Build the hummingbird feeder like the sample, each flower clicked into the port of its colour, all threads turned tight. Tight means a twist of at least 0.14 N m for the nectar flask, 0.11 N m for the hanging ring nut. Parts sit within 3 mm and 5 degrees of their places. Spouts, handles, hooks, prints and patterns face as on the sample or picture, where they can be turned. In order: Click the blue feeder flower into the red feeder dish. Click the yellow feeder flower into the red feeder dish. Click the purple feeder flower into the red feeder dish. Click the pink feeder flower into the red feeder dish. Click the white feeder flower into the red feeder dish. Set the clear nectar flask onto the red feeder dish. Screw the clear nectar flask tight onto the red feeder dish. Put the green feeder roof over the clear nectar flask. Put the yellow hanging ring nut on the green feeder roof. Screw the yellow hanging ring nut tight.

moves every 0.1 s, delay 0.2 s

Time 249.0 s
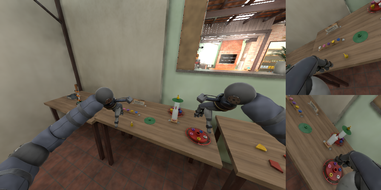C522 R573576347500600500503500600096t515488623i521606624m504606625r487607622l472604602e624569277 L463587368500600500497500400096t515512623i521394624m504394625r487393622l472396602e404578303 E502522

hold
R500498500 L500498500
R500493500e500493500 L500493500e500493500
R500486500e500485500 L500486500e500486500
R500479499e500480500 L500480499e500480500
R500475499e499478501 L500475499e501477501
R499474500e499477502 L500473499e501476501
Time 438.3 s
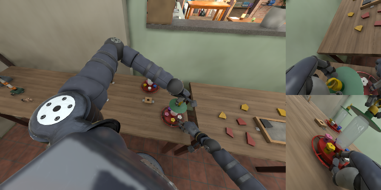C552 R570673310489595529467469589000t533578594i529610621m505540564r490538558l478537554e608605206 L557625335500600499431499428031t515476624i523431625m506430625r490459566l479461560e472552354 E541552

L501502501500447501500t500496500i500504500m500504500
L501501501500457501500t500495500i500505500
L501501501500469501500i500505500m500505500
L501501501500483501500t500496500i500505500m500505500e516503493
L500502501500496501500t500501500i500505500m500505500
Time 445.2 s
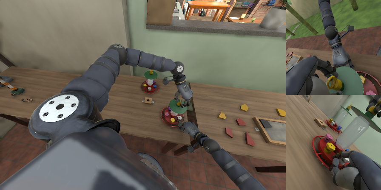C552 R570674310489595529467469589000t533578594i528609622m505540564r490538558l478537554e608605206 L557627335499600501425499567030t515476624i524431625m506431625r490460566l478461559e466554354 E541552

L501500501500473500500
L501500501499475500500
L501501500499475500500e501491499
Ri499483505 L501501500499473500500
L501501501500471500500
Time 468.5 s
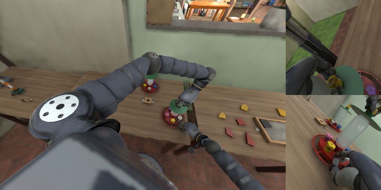C552 R571674309489595528467470589000t533578594i529613620m505540564r490538558l478537554e608605205 L559627334500600499579500561014t522467624i522436625m504441624r490457556l478459551e507559340 E541552

Ri496477506 L500500501500500500500t490469486
Ri496476506
hold
L500501501t490469486
Ri496477506 Lt495481494i499512497m501507497
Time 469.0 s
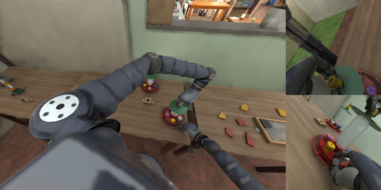C552 R571674309489595529467469589000t533578594i529611621m505540564r490538558l478537554e608605205 L559627334501600499579500561014t521467624i522436626m504441625r490457556l478459551e507559340 E541552

Lt499497499i500502499m500501499
Ri496477506 Lt500501500i500499500m500499500
Lt500502500i500497500m500497500
Lt499502500i500496500m500496500
Ri497478505 Lt498506499i500494500m500493500r500501501l500501501
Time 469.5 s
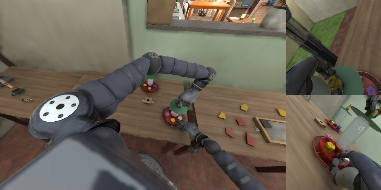C552 R571674309489595529467469589000t533578594i529610622m505540564r490538558l478537554e608605205 L559627334501600499579500561018t522470625i523435626m504440625r490457556l478459551e507559340 E541552

Ri497479505 Lt496512499i500491500m501487500r500501502l501502503
Lt495509500i501494500m502490501r500502506l501502505
Lr500501504
Ri497479504 Lt498500500r500501506
L501500501t499499500r500501505l500499503
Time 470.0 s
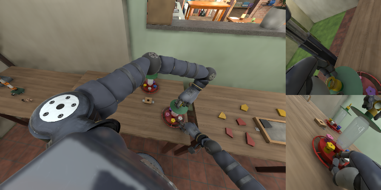C552 R571674309489595529467469589000t533578594i529610622m505540564r490538558l478537554e608605205 L559627334500600499579500561040t517481624i523425626m505426625r490459560l479461555e507559340 E541552

L500500502r500501503
R503511497 Lr500500502l500500502
R502507500 L501500501l500500501
R500504503i497481504 Lm501500500
R500501505i497482504 L501499501501500500500l500500501
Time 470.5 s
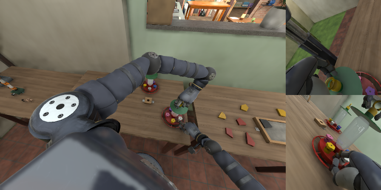C552 R571674309489595528467469589000t533578594i529608622m505540564r490538558l478537554e608605205 L559627334500600499579500561040t516481624i524425626m506426626r490460565l478460558e507559340 E541552

R500497504i497484503 L500494501501499500500
R502491500i497486502 L500482501500495500500
R503485496i498491501 L500469500499490500500
R502482495i500502500 L498458498500486500500e486479510
R501481494i503516497 L491457494500485500500e481477513
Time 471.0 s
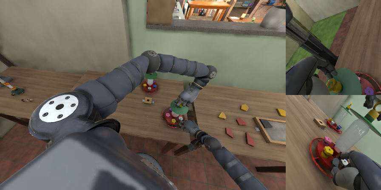C552 R571670310490596525467473590000t533578594i525590625m505540564r490538558l478537554e608605204 L558621334500600500576500565040t516481624i524425626m507426626r490460566l478460559e504555342 E541552

R502480492i503518496e503493496 L481464488500485500500e470481516
R505480487i502512497e507490485 L475474485500487500500e466487516
R507482477i501506498e510488476 L477485487499490500500e472493512
R511482469e512483469 L486491491499494500500
R513485464e511479466 L495496495
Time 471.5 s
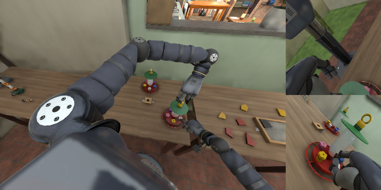C552 R573659305491597525467474591000t533578594i528608622m505540564r490538558l478537554e612600197 L550603329501600501557499582040t516481624i524425626m507426626r490460566l478460559e490546349 E541552

R513488465i500501500e509479468 L499499498
R510492474e506483476
R505495484e504489485
Re502494494
R500500499
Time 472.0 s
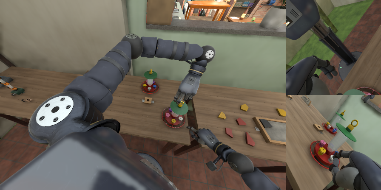C552 R578653289491596525467474591000t533578594i529610621m505540564r490538558l478537554e616591183 L548601327501600500554500584040t516481624i524425626m507426626r490460566l478460559e487546350 E541552

R500500500
hold
hold
hold
L499500499
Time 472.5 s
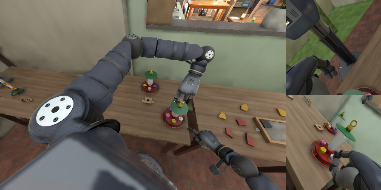C552 R579652288491597524467474591000t533578594i529610621m505540564r490538558l478537554e616591182 L548601327501600500554500584040t516481624i524425626m507426626r490460566l478460559e487546350 E541552

hold
hold
hold
hold
hold
hold
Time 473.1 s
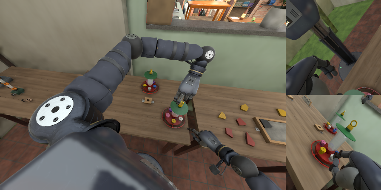C552 R579652288491597524467474591000t533578594i529610621m505540564r490538558l478537554e616591182 L548601327501600500554500584040t516481624i524425626m507426626r490460566l478460559e487546350 E541552

hold
hold
hold
hold
hold
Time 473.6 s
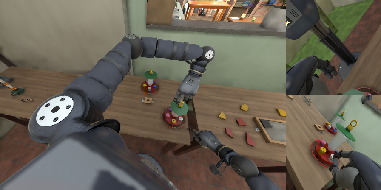C552 R579652288491597524467474591000t533578594i529610621m505540564r490538558l478537554e616591182 L548601327501600500554500584040t516481624i524425626m507426626r490460566l478460559e487546350 E541552

done
